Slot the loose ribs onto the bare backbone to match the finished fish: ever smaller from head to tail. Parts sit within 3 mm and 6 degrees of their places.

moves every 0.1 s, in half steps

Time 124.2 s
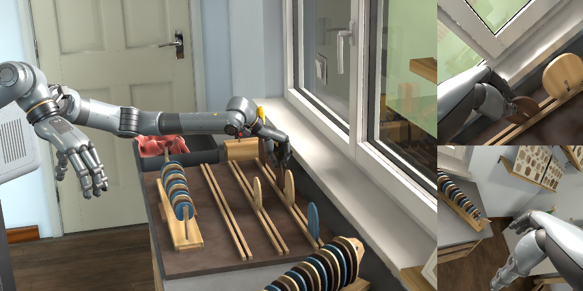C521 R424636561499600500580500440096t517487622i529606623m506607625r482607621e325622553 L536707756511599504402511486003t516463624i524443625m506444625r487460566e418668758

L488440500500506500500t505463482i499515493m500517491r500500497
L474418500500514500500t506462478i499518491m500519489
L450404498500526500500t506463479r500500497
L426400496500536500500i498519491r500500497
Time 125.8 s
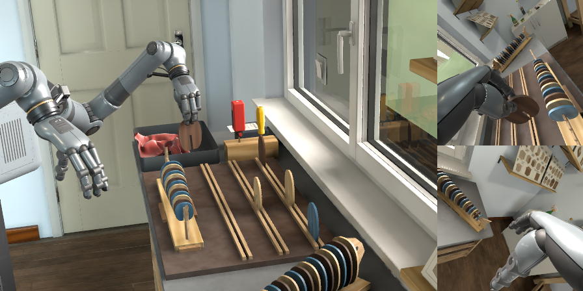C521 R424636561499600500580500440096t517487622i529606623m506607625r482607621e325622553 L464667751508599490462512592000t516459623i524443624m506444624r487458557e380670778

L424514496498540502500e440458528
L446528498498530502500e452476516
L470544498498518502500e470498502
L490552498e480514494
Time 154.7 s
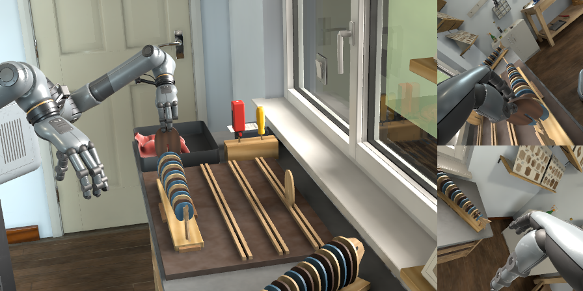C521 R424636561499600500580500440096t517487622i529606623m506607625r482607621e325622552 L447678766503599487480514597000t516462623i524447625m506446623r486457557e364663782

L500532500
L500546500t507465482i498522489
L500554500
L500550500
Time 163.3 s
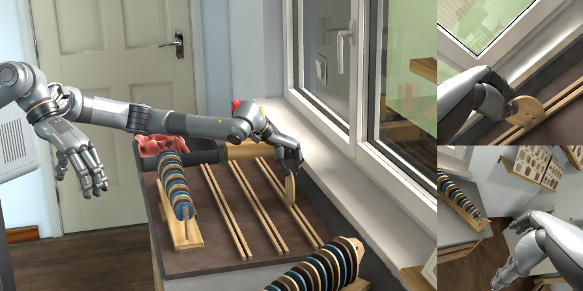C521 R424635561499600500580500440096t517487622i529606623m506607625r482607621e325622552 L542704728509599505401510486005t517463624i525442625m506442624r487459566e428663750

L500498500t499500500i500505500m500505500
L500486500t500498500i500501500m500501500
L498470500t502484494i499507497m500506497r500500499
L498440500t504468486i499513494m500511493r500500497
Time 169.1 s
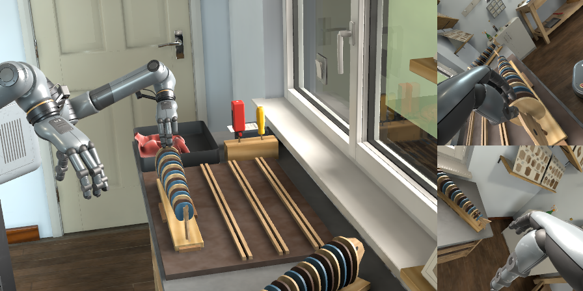C521 R424636561499600500580500440096t517487622i529606623m506607625r482607621e325622552 L446692773503599488485512598013t516468624i525438624m506439624r487459562e362667780

L500486500t501510500i501490500m500490500r500501505
L500474500t500515500i501485501m500485501r500500503e502486508
L498452500t500515500i501485500m500485500e504478510
L496432504500498500500m500490500r500500501e506476510
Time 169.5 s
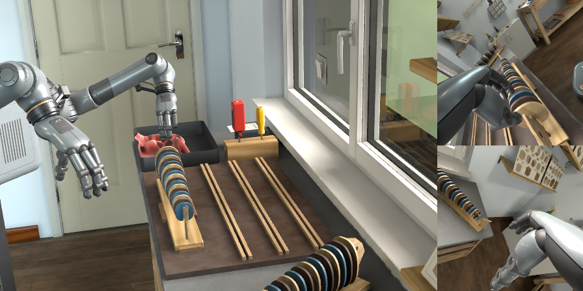C521 R424635561499600500580500440096t517487622i529606623m506607625r482607621e325622552 L446684773504599488485512598044t517483624i526423625m506423625r487460566e363664781

L492422510500492500500e502476510
L486422516498488500500e496476510
L482430522498482500500
L480444526500478502500
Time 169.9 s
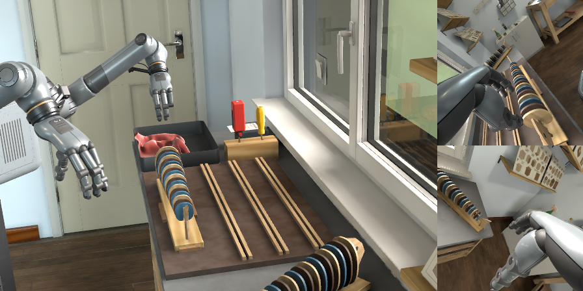C521 R424636561499600500580500440096t517487622i529606623m506607625r482607621e325622552 L443668777505599488474513596050t517486624i527420625m506420625r487460566e362659783

L480466526500478502500
L480486522500480500500
L486496518500486500500
L492500512500492500500
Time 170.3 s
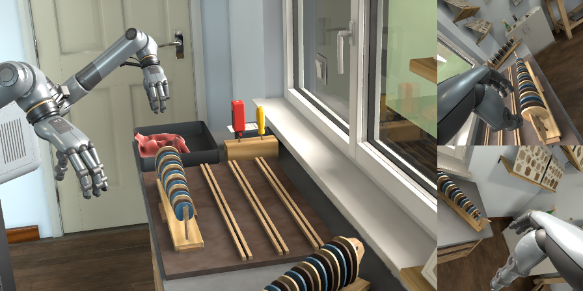C521 R424635561499600500580500440096t517487622i529606623m506607625r482607621e325622552 L439664781506599489462513591050t517486624i527420625m506420625r487460566e357658783

L496500506500496500500
hold
hold
hold
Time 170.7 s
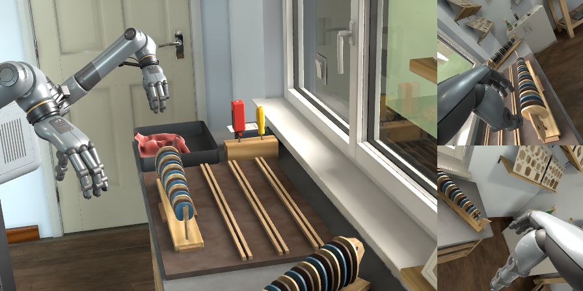C521 R424636561499600500580500440096t517487622i529606623m506607625r482607621e325622552 L439664782507599489461513591050t517486624i527420625m506420625r487460566e356658783

hold
hold
hold
hold
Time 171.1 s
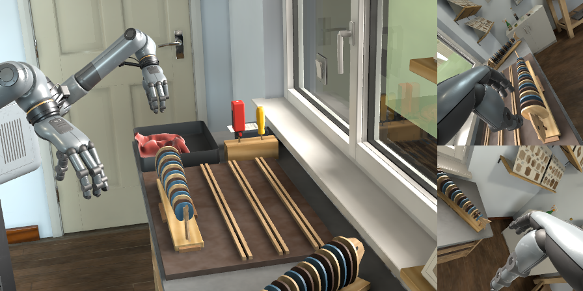C521 R424636561499600500580500440096t517487622i529606623m506607625r482607621e325622552 L439664782507599489461513591050t517486624i527420625m506420625r487460566e356658783

done
